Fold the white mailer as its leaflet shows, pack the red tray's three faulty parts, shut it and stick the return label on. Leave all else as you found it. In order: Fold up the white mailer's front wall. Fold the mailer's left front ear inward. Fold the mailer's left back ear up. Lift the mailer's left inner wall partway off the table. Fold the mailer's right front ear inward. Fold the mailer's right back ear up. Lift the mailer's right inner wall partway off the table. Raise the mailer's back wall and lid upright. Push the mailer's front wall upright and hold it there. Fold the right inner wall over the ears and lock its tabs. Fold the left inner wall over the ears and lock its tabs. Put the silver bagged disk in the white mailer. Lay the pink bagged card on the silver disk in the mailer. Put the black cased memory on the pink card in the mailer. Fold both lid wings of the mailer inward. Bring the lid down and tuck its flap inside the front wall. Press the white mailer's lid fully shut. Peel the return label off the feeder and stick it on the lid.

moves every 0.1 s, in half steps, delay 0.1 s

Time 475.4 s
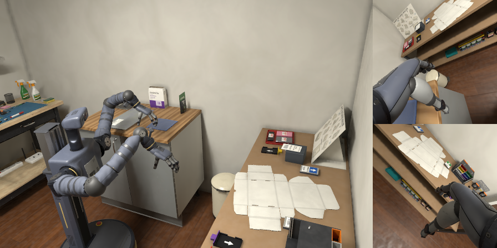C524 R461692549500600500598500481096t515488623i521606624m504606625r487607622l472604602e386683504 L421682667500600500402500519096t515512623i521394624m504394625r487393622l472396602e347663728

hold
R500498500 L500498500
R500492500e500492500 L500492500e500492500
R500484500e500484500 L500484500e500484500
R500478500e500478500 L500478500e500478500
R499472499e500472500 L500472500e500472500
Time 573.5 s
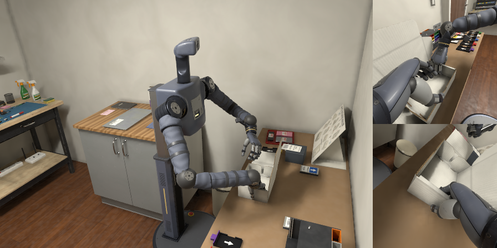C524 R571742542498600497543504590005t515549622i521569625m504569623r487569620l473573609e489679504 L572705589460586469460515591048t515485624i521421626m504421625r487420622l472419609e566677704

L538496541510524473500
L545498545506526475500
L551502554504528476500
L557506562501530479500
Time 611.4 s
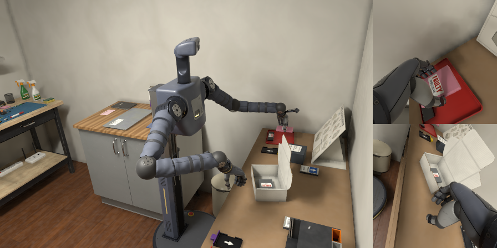C524 R543709528499600500579501561034t515522625i521572625m504572626r488572621l472575609e451651486 L661722703510599498460502408067t515494624i521412625m504412625r487412621l472415609e569673706

L429492424501522501500e463508525
L428494422501522501500
L429492421501522501500
L431492422500522503500
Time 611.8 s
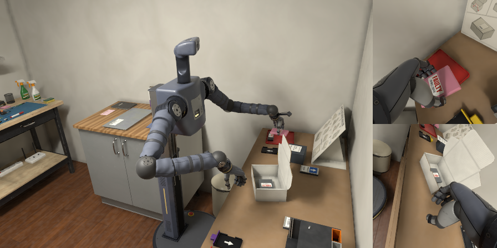C524 R543708528499600500579501561034t515522625i521572625m504572626r488572621l472575609e451650486 L646719686509600498446503416067t515494624i521412625m504412625r487412621l472415609e561675711

L429494424500522503500
L429494424501524501500e483510503
L429494421501524501500e489510497
L433492419501524501500e494514489
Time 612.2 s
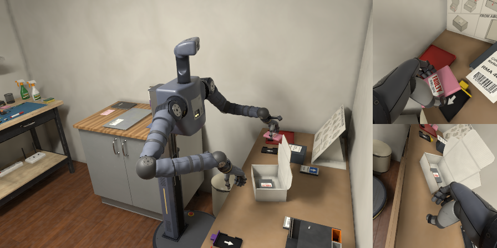C524 R543709528499600500579501561034t515522625i521572625m504572626r488572621l472575609e451651486 L631718670508600498432504427067t515494624i521412625m504412625r487412621l472415609e556678712

L438494418501524501500e497518480
L441494415501526501500e501522473
L445496411501528501500e506524466
L449496410501530501500e508524460
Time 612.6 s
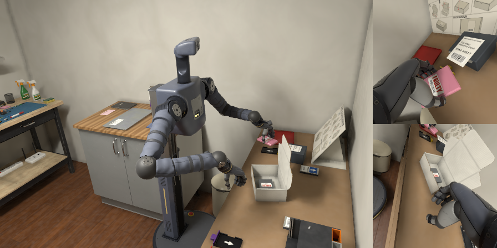C524 R543709528499600500579501561034t515522625i521572625m504572626r488572621l472575609e451650486 L617716652507600498420504440067t515494624i521412625m504412625r487412621l472415609e555682709

L453496408501532501500e511524455
L459498405503532500500e514524449
L463500401503534500500e516522442
L466500401501534501500e517518441
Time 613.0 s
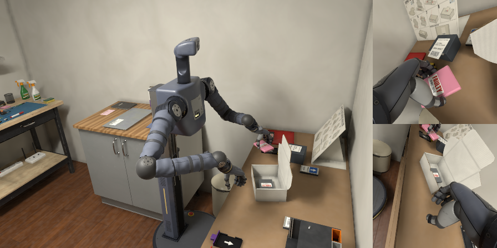C524 R543709528499600500579501561034t515522625i521572625m504572626r488572621l472575609e451651486 L606716632507600498408505461067t515494624i521412625m504412625r487412621l472415609e557687698

L469500401501534501500e517516438
L472498401501532501500e518514431
L477498398501530501500e518512428
L484498397501528501500e518508422
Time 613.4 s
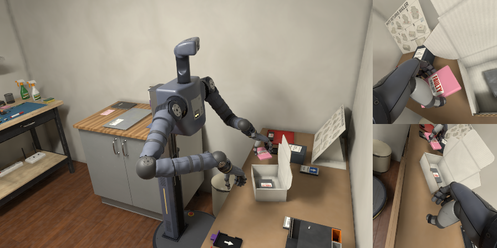C524 R543709528499600500579501561034t515522625i521572625m504572626r488572621l472575609e451650486 L599716610505600499401505485067t515494624i521412625m504412626r487412621l472415609e561691684

L490500397501526501500e517504421
L493500397500522500500e514500418
L494502398500520500500e511496418
L496510397500514500500e506496415
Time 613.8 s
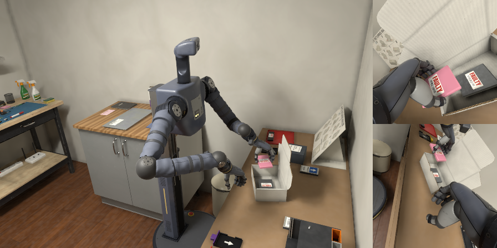C524 R543709528499600500579501561034t515522625i521572625m504572626r488572621l472575609e451650486 L596716587505600499400505505067t515494624i521412625m504412626r487412621l472415609e565692666

L496518405500506500500e499494419
L499512442500502500500t499485499e496496451
hold
L500500503
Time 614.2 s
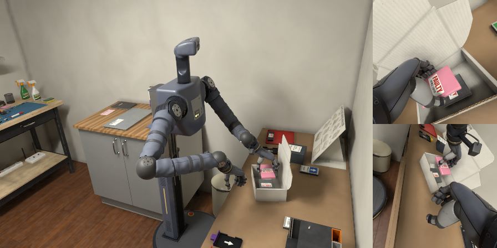C524 R543709528499600500579500561034t515522625i521572625m504572626r488572621l472575609e451650486 L595718568504600500401504512067t515494624i521412625m504412626r487412621l472415609e565691650

hold
hold
hold
L501536499492500503500
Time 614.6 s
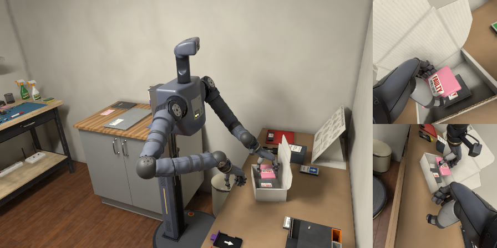C524 R543708528499600500579501561034t515522625i521572625m504572626r488572621l472575609e451650486 L595719569504600500401504512067t514494624i521412625m504412626r487412621l472415609e565691650

L501572499484500507500
L501576501486500508500
L501560501489500506500
L500548500
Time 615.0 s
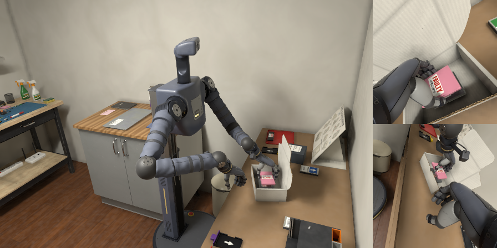C524 R543708528499600500579500561034t515522625i521572625m504572626r488572621l472575609e451650486 L595730568500600492401501511067t514494624i521412625m504412626r487412621l472415609e561694655

L499538501t500488500i499506500m500503500e497502506
L500520500t500496500i500502500m500501500r500501500
Lt500501500i500499500m500499500r500499500l500499500
Lt500502500i500498500m500498500r500497500l500497500
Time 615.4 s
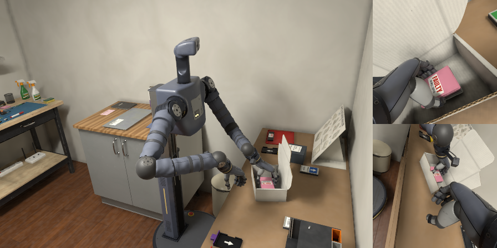C524 R543708528499600500579500561034t515522625i521572625m504572626r488572621l472575609e451650486 L595738568499599489401501511068t514495624i521412625m504412626r487412621l472415609e560695656

Lt500503500i500496500m500496500r500496500l500496500
Lt500504500i500495500m500495500r500495500l501499500
Lt500504500r500496500l500494498
Lt500502500l500494498
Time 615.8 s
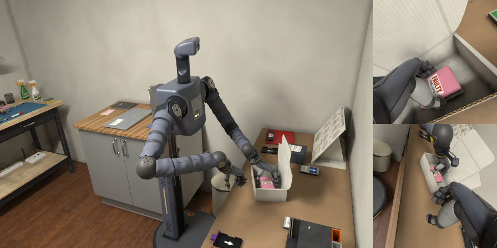C524 R543709528499600500579500561034t515522625i521572625m504572626r488572621l472575609e451650486 L596738568499599489401500511075t514499624i521408625m504408626r487408621l472411609e560695657

L499492501
L497454500t501500500
L496412501t501495500i500504500m500504500r500505500l500504501
L497396511501500501500t501487500i500512500m500512500r500513500l500511502
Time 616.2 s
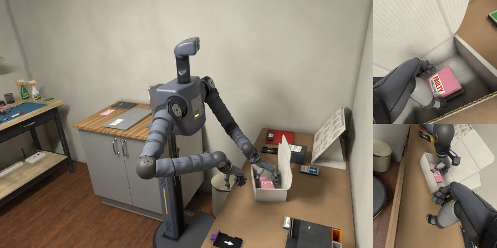C524 R543709528499600500579500561034t515522625i521572625m504572626r488572621l472575609e451650486 L595734568499599489401501511079t514501624i521406625m504406626r487406621l472405607e560694656

L497406528503500503500i500512500e528484506
L503440562507500504500t500496500i500501500m500500499r500504500l500503501
L509478593510500507500t500492500i500503500m500501500r500502500l500502500
L509498607510502510500t499500500i500501500m500501500
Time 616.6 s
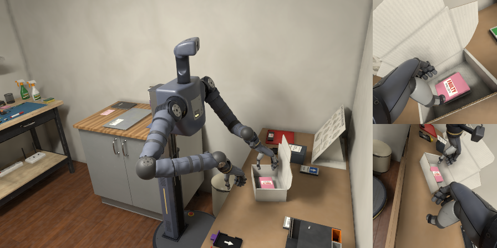C524 R543709528499600500579500561034t515522625i521572625m504572626r488572621l472575609e451651486 L595716572498600490401500511057t516489624i521417625m504417626r487418621l473415609e565692659

L507504609510502510500t500494500i500506500m500505500
L509504610508500508500t500501500i500502500e500482596
L510502609508500508500t500496500i500502500m500501500e499474598
L513500606507500510500t500502500i500499500m500501500e493470598
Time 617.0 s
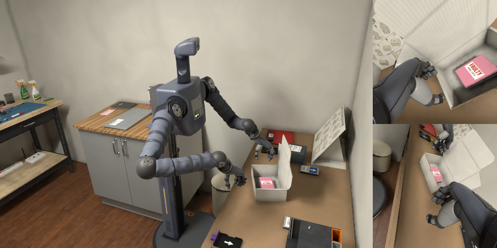C524 R543708528499600500579500561034t515522625i521572625m504572626r488572621l472575609e451651486 L597716599491600498401492512052t515486624i521420626m504418625r487418621l473417609e565690679

L514502607504500510500e489464599
L516502609503500511500t500502500
L518500609503500511500
L520500607501500510500
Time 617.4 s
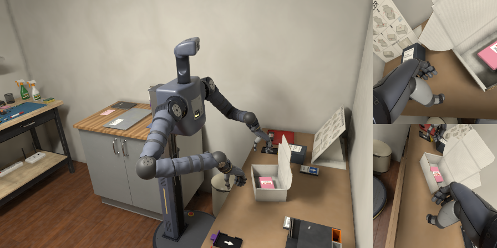C524 R543709528499600500579500561034t515522625i521572625m504572626r488572621l472575609e451651486 L599716622484599502402484511053t515487624i521419626m504419625r487418621l473417609e563682701

L524502606500502508500
L531504605500504506500
L537504602501504504500
L541506600500506503500
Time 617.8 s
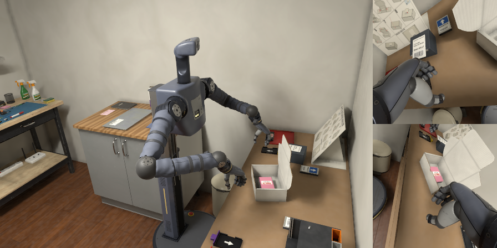C524 R543708528499600500579500561034t515522625i521572625m504572626r488572621l472575609e451651486 L604716643478598502403478512053t515487624i521419626m504419625r487418621l473417609e558666722

L548508599499508501500
L554508596497510497500e497400540
L557508593499510496500e504406527
L559508590497510494500
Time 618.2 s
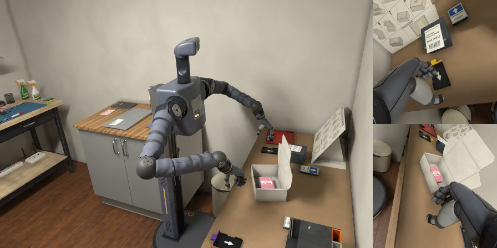C524 R543708528499600500579500561034t515522625i521572625m504572626r488572621l472575609e451650486 L615718667477597503405477519053t515487624i521419626m504419625r487418621l473417609e556645733

L559510588497510494500
L561510589499512493500
L559512590499512493500
L554516593497510492500
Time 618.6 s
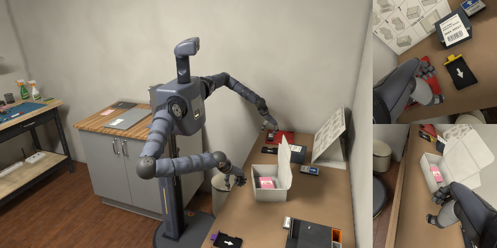C524 R543709528499600500579500561034t515522625i521572625m504572626r488572621l472575609e451650486 L628720687481598503406481527053t515487624i521419626m504419625r487418621l473417609e557632736

L547520595497506489500
L535530598499504484500
L526534590500502483500
L513524558500502489500
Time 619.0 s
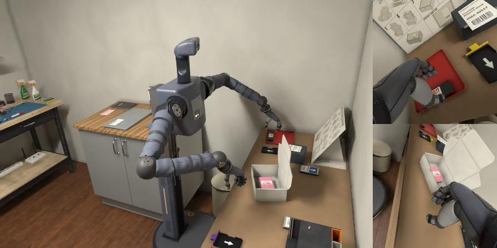C524 R543709528499600500579500561034t515522625i521572625m504572626r488572621l472575609e451650486 L639724707489599502406489532053t515487624i521419626m504419625r487418621l473417609e556634736

L503508520
L500500500501500499500
hold
hold
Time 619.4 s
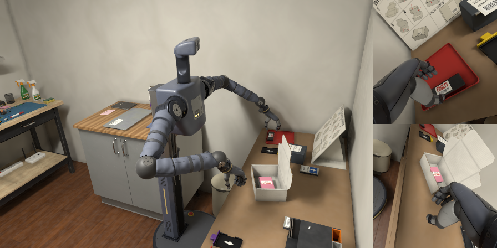C524 R543708528499600500579501561034t515522625i521572625m504572626r488572621l472575609e451650486 L641728715494600501406494533053t515487624i521419626m504419625r487418621l473417609e555637736

L497522508
L496544516
L496552513
L499544507
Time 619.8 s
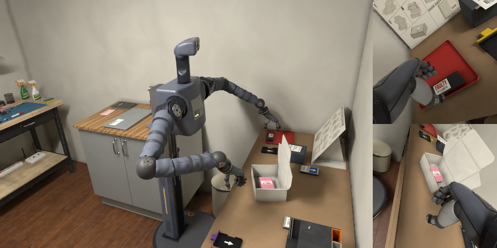C524 R543709528499600500579500561034t515522625i521572625m504572626r488572621l472575609e451651486 L641731716494600502406494533053t515487624i521419626m504419625r487418621l473417609e553643735

L499538501
L499532499
L500518500
L500506500
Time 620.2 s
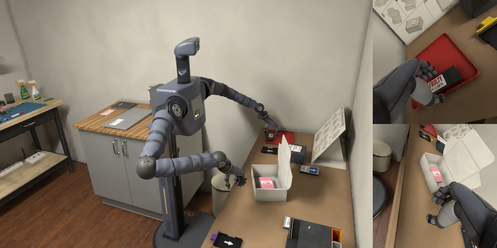C524 R543709528499600500579500561034t515522625i521572625m504572626r488572621l472575609e451650486 L640741717494600502406494533053t515487624i521419626m504419625r487418621l473417609e553652732

hold
Lt500496500i500504500m500504500r500504500l500505500
Lt500495500i500505500m500505500r500505500
Li500505500m500505500r500505500l500505500
